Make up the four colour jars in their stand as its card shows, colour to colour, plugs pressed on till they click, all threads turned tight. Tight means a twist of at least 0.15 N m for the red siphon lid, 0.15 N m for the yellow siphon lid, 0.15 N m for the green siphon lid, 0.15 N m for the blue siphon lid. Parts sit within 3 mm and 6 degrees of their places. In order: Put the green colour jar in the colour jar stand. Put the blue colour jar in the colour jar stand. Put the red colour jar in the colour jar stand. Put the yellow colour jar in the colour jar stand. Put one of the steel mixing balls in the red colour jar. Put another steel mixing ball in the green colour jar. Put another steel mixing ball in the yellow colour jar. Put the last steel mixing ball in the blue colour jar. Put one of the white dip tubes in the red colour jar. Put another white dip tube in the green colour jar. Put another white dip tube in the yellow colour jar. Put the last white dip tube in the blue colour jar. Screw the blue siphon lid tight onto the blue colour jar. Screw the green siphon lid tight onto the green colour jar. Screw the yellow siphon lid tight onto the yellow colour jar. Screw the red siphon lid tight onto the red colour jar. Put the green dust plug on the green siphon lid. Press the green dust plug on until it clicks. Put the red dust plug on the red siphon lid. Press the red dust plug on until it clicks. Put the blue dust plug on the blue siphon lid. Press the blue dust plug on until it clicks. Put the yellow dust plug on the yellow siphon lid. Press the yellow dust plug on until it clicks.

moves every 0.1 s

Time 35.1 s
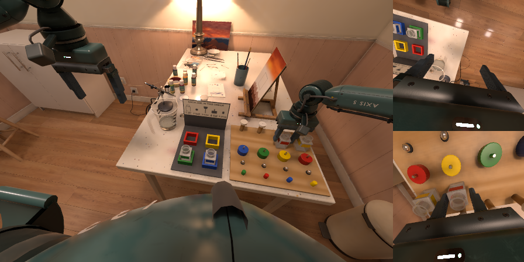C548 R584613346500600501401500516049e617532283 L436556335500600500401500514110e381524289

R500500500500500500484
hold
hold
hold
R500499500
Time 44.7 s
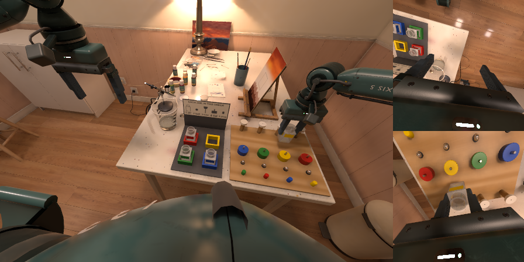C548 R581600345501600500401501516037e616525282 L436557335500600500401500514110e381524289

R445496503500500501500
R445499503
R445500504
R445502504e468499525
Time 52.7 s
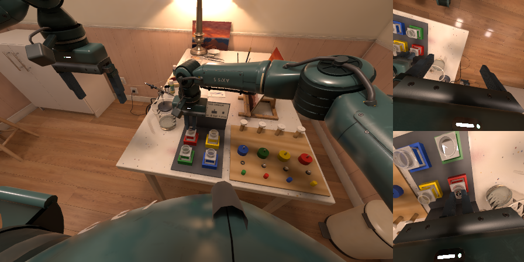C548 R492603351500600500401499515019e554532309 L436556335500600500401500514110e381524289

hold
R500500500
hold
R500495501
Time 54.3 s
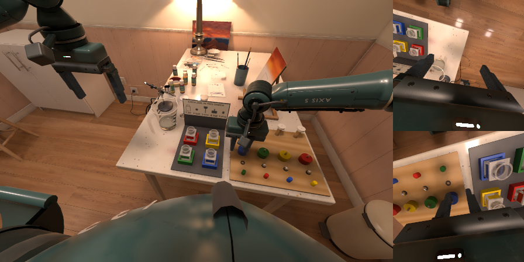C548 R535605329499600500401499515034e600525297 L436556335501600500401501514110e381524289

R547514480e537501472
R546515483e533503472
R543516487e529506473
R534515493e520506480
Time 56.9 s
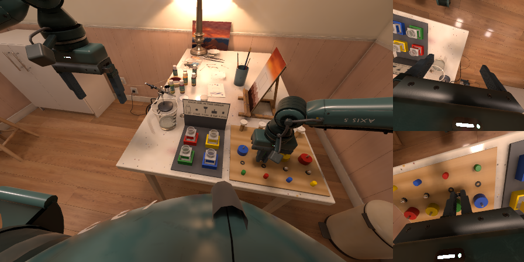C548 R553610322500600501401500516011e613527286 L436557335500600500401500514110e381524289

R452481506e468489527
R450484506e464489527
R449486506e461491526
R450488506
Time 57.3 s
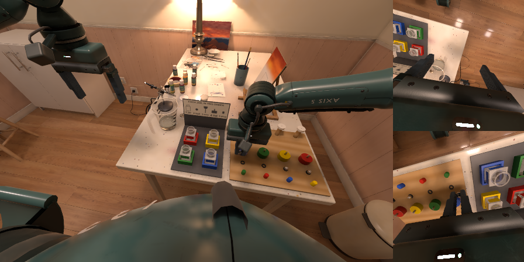C548 R532603324500600500401500516011e598522297 L436556335500600500401500514110e381524289

R449490506
R449492506
R448494506
R448496506
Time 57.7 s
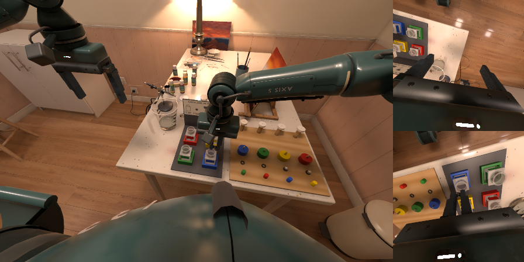C548 R511599326500600500401500516011e580522305 L436556335500600500401500514110e381524289

R450499505
R454502505
R464505504
R475506503
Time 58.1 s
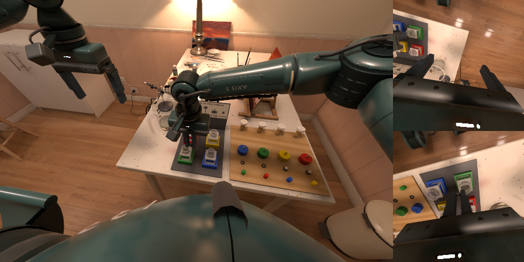C548 R492600328500600500401500516011e563525308 L436556335500600500401500514110e381524289

R487505502
hold
hold
hold
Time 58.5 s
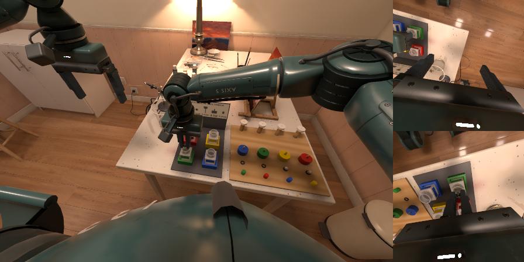C548 R489601328500600500401500516011e559527309 L436556335500600500401500514110e381524289

R501500500500500501500
hold
R500504499
R500507499500500500509
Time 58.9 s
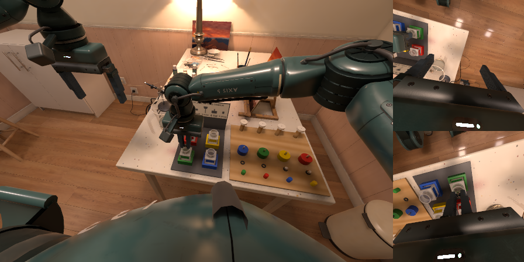C548 R489602328499600500401499516011e560527309 L436556335500600500401500514110e381524289

R500506499
hold
hold
R500499500
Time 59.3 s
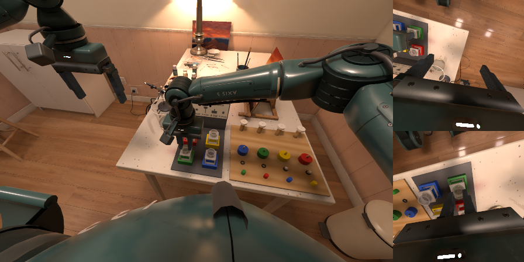C548 R489603328499600500401499516020e560528309 L436556335500600500401500514110e381524289

R500495500
R503491500500500500514e502492499
R515489498e516487497
R530489496
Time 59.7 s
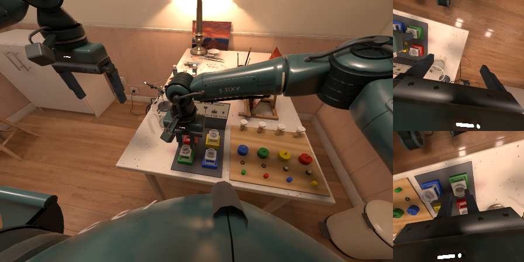C548 R490601328499600500401499516029e562525308 L436556335501600500401500514110e381524289

R544493494
R552498494
R555502493
R555503493
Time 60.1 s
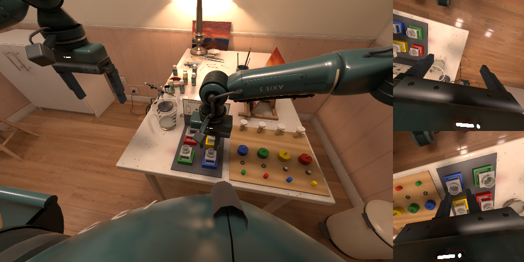C548 R511599326499600500401499516034e582522304 L436557335501600500401500514110e381524289

R555504493
R555506493e545498476
R555507493
R555508493500500499500
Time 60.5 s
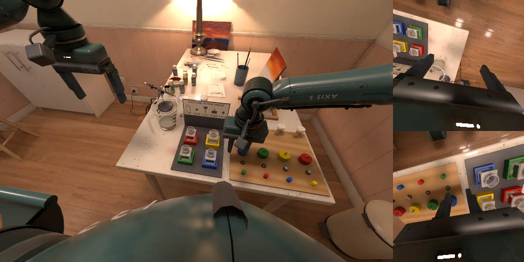C548 R534601323499600500401499516034e601522295 L436557335501600500401501514110e381524289

R555509493
R554511493
R554513493
R553514493e528506466
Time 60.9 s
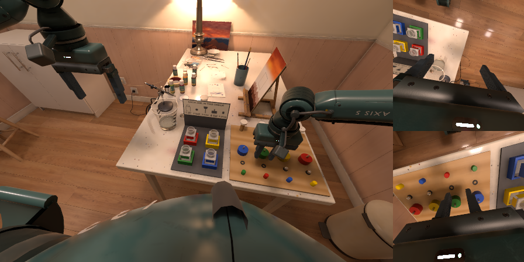C548 R557605321499600501401499516034e617525281 L436556335501600500401501514110e381524289

R551517493
R547518494
R536518495
R524514497
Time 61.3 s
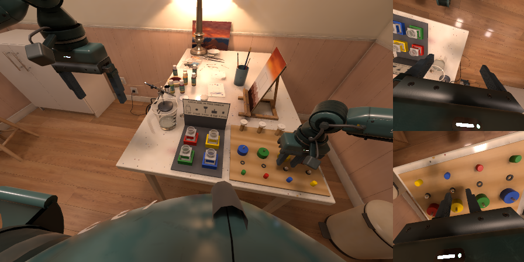C548 R576612319499600501401499516034e626529269 L436556335501600500401500514110e380524289

R512508499
R505503500
hold
hold
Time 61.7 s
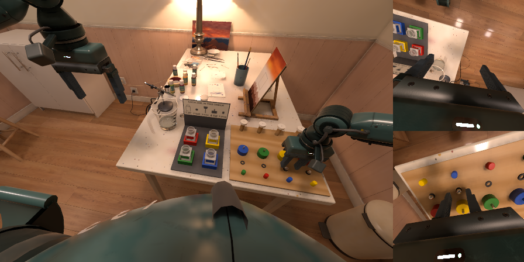C548 R579614319499600501401499516034e627530267 L436556335501600500401500514110e381524289

R499508501499500500489
R499516501
R499514501
R500507501
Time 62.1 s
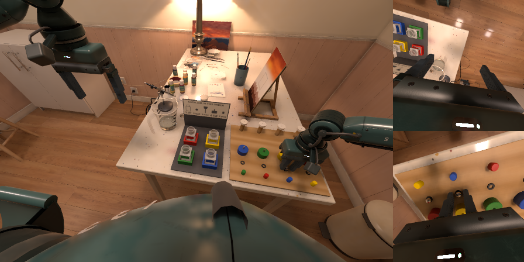C548 R579619319499600500401500516023e626532269 L436556335500600500401500514110e381524289

hold
hold
hold
R500500500500500500486
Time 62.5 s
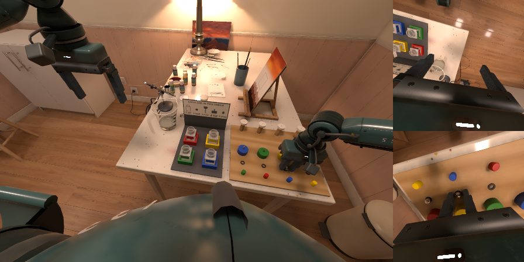C548 R579620319499600500401500516023e626532269 L436556335500600500401500514110e381524289

hold
hold
hold
R500497500
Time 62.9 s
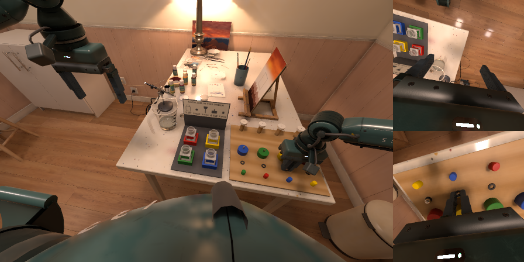C548 R579620319500600500401500516012e626532269 L436556335500600500401500514110e381524289

R500492500500500500497
R493486503
R481480508
R467477515e484486525
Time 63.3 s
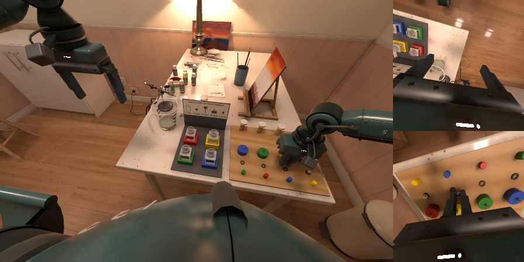C548 R574613321499600500401499516011e625530271 L436556335500600500401500514110e381524289

R458477520e476486534
R452480522e471488537
R450483523e466492538
R449484524e464494536
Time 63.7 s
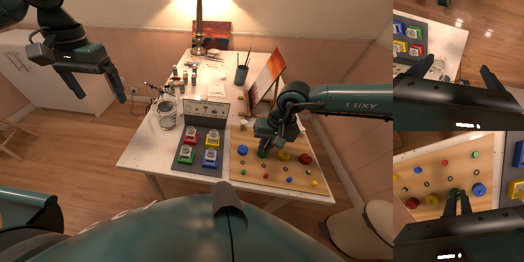C548 R554605330500600500401500516011e613525286 L436556335500600500401500514110e381524289

R449486524e462495533
R449488523e460496530
R448489524501499501500e458499528
R448492524e455501526
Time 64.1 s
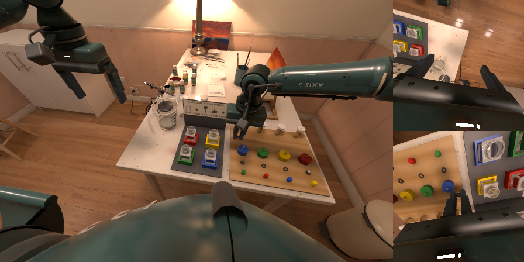C548 R535600338499600500401500516011e596524298 L436556335500600500401500514110e381524289

R450497523e453503523
R457501520
R467504515
R480505510
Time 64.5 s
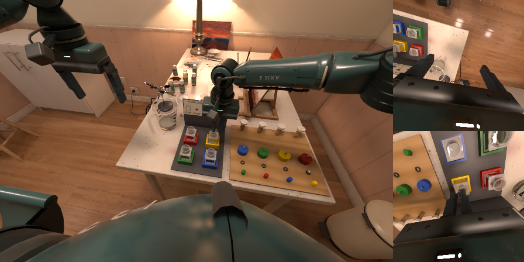C548 R516600346499600500401499515011e579525306 L436556335500600500401500514110e381524289

hold
R499501501
hold
hold
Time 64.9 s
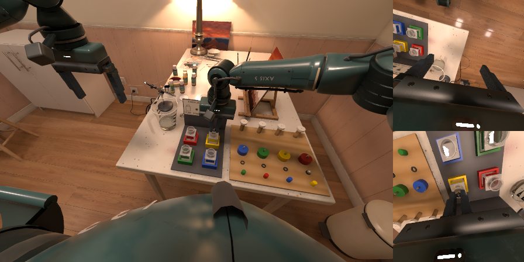C548 R515601347499600500401499515011e576526307 L436556335500600500401500514110e381524289

R501504501
R501508502500500500509
hold
R500502501
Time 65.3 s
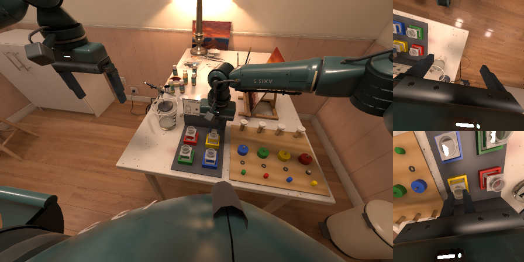C548 R515603348499600500401499515020e576528307 L436556335500600500401500514110e381524289

R500500500
R500499500
R500495500
R502491499500500500514
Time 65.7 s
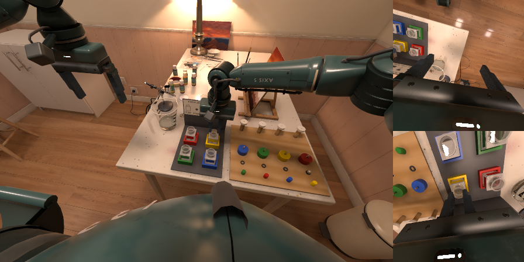C548 R515602348499600500401499515020e576527307 L436556335500600500401500514110e381524289

R513491493
R526493486
R538498481
R544503477
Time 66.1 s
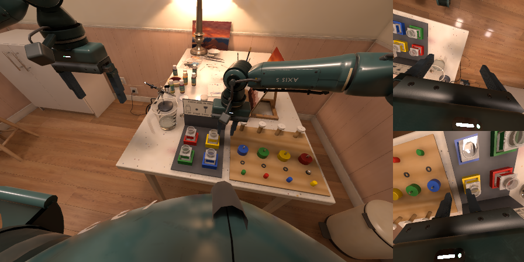C548 R524600343499600501401499515034e586525303 L436556335501600500401500514110e381524289

R548507476
R549508476e542496474
R549509476
R548509477
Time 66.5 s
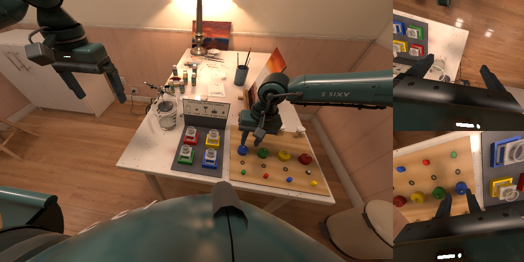C548 R547603332499600501401499515034e605524293 L436556335501600500401501514110e381524289

R548510477
R548510478
R549511478500501499500
R550511479e528504461
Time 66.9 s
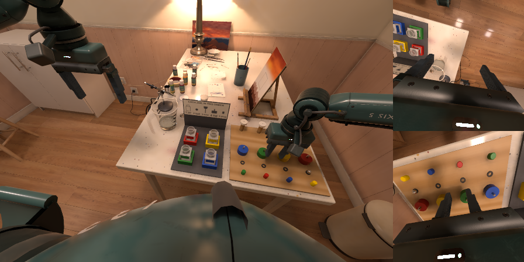C548 R568607323499600501401499516034e620526278 L436556335501600500401501514110e381524289

R550511480
R550511482
R548512484
R546512487
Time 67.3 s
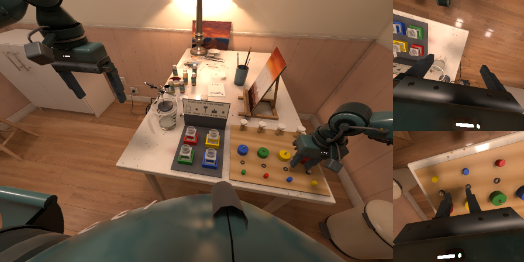C548 R586611317499600501401499516034e630529261 L436556335501600500401500514110e381524289

R537509493499500500500
R527506498
R514503501
R505501500
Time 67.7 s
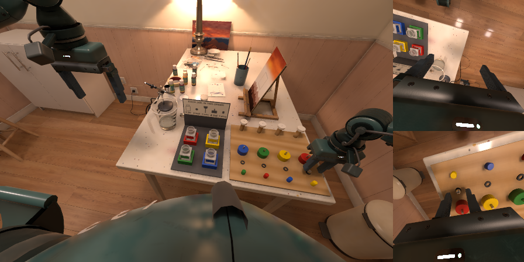C548 R598614316499600500401499516034e633532254 L436556335501600500401500514110e381524289

hold
hold
R500508501500500499489
R500515501e498500507
R501514501
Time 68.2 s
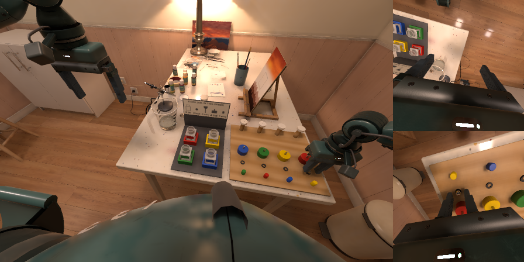C548 R598616316500600500401500516027e632532256 L436556335500600500401500514110e381524289

R501506501
R500502500
hold
hold
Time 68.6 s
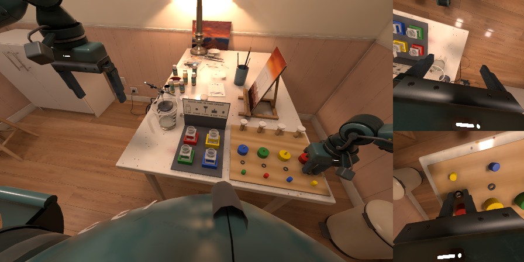C548 R598619316500600500401500516023e632532256 L436556335500600500401500514110e381524289

R500500500500500500486
hold
hold
hold
R500499500
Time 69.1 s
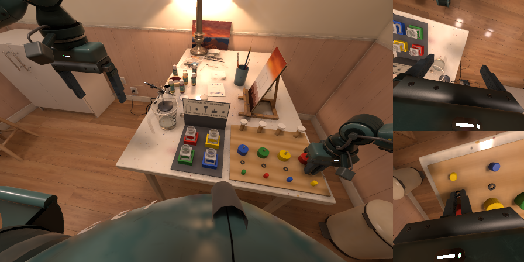C548 R598619316500600500401500516012e632532256 L436556335500600500401500514110e381524289

R500495500500500500497
R498490501
R487485502
R474481503
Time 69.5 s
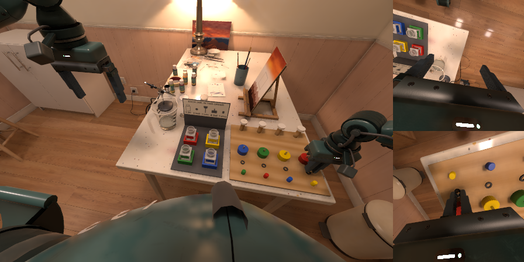C548 R597616316500600500401500516011e632531256 L436556335500600500401500514110e381524289

R461480505
R453482506
R449485506e484488534
R448486506e481486535
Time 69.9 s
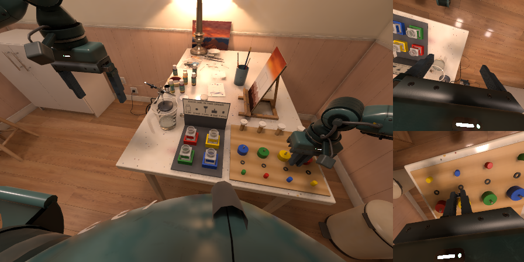C548 R581608318500600500401500516011e627527267 L436556335500600500401500514110e381523289

R448487507
R448489507
R448489507
R447490506501500501500
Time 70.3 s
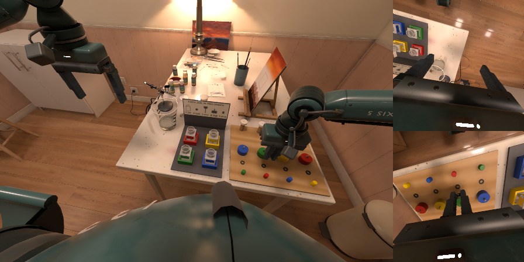C548 R556603320500600500401500516011e616523282 L436556335500600500401500514110e381524289

R447491507
R448493507e462492532
R447494507
R447495507
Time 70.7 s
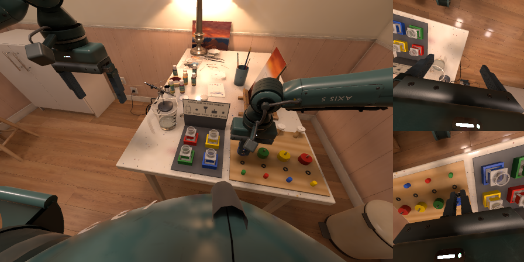C548 R534600323500600500401500516011e601521295 L436556335500600500401500514110e381524289

R449498506
R453501506
R462504504
R473505503
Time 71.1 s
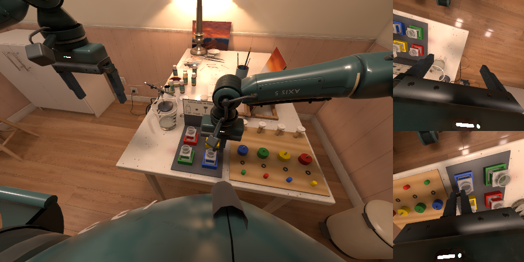C548 R516600324500600500401500516011e584522304 L436556335500600500401500514110e381524289

R487504502
hold
hold
hold
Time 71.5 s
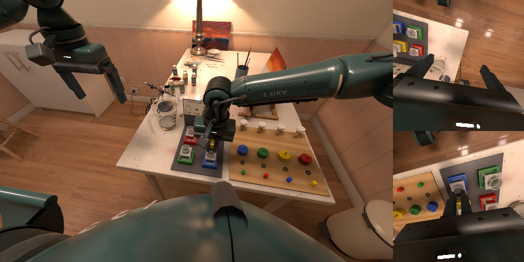C548 R511601325499600500401499516011e581523305 L436556335500600500401500514110e381524289

hold
R500504500
R500507499500500500509
R500506499
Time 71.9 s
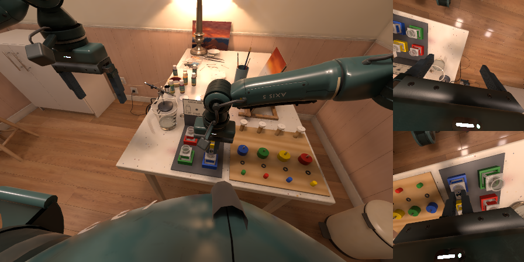C548 R511603324499600500401499516018e581524305 L436556335500600500401500514110e381524289

hold
hold
hold
R500495500
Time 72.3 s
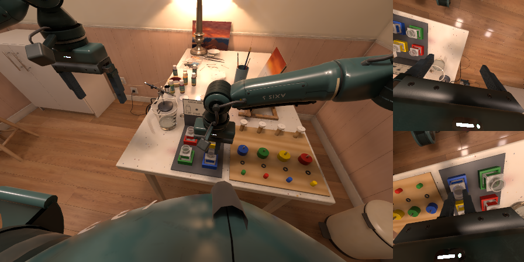C548 R511603324499600500401499516020e581524305 L436556335500600500401500514110e381524289

R502490501500500500530
R511486507
R522486515
R533490525
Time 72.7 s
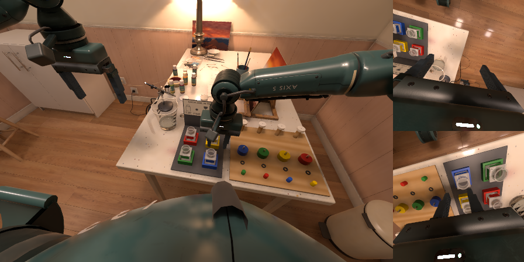C548 R515598328499600500401499516040e585522303 L436556335501600500401500514110e381524289

R540496531e521500491
R542501536499500500500e518502492
R541504538
R539507540
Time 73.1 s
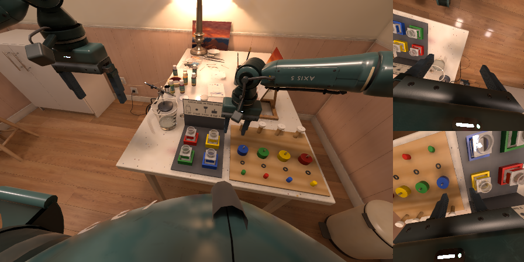C548 R532598342499600500401499516050e592523300 L436556335501600500401500514110e381524289

R537509541
R532511543
R527511542
R519510534
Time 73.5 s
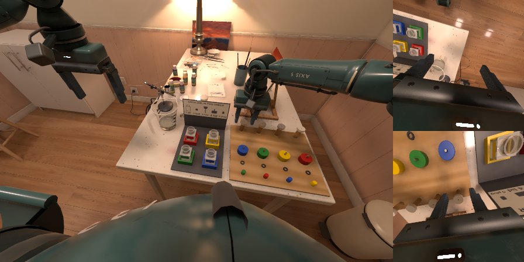C548 R547603362499600500401499516050e591530302 L436556335500600500401500514110e381524289

R512507525
R505504513
R501501505
hold
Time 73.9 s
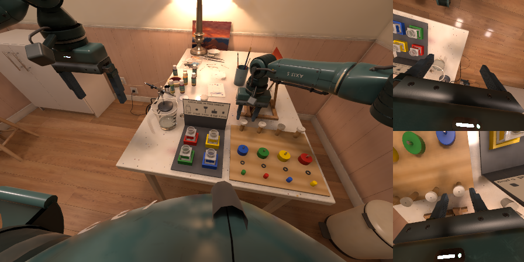C548 R549604367500600500401500516050e587532304 L436556335500600500401500514110e381524289

hold
R500500500
hold
hold
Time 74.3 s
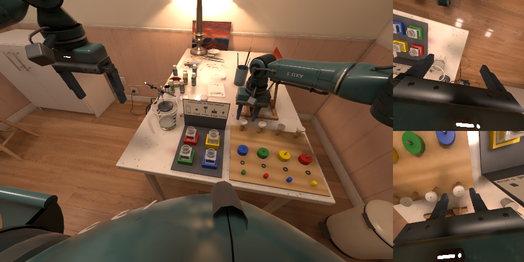C548 R549604367500600501401500516050e587532304 L436556335500600500401500514110e381524289

hold
hold
hold
hold
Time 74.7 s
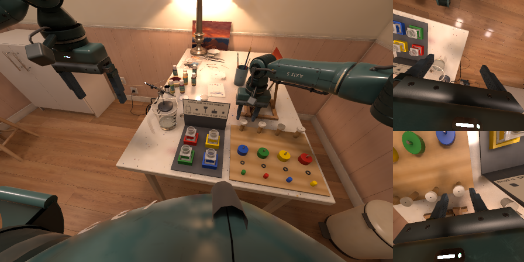C548 R549604367500600501401500516050e587532304 L436556335500600500401500514110e381524289

hold
hold
hold
hold
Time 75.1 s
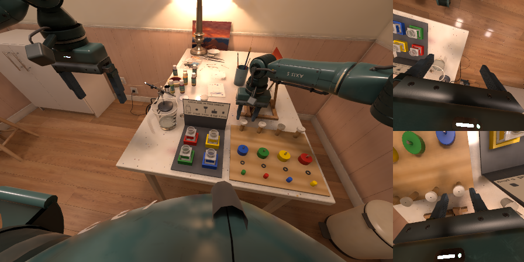C548 R549604367500600501401500516050e587532304 L436556335500600500401500514110e381524289

hold
hold
hold
hold
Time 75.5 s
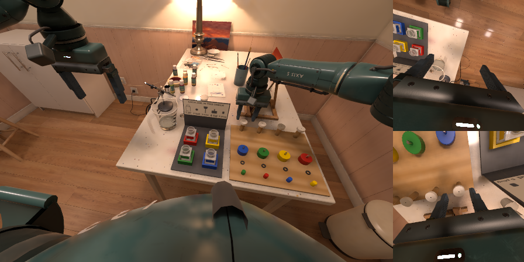C548 R549604367500600501401500516050e587532304 L436556335500600500401500514110e381524289

hold
R499509501500500500490
R499517501
R499516500
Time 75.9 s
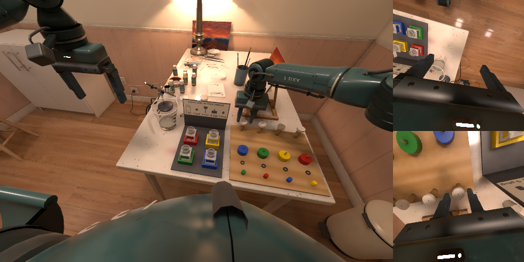C548 R548608367500600500401500516040e587534304 L436556335500600500401500514110e381524289

R500507500
R500502500
hold
R500500500500500500484
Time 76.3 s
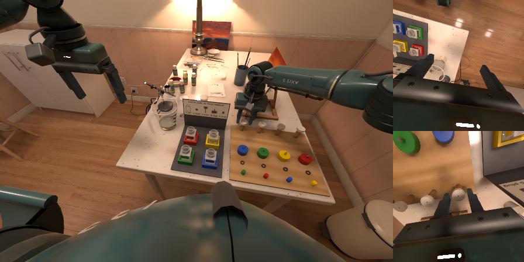C548 R548609367500600501401500516040e586535304 L436556335500600500401500514110e381524289

hold
hold
hold
R500499500
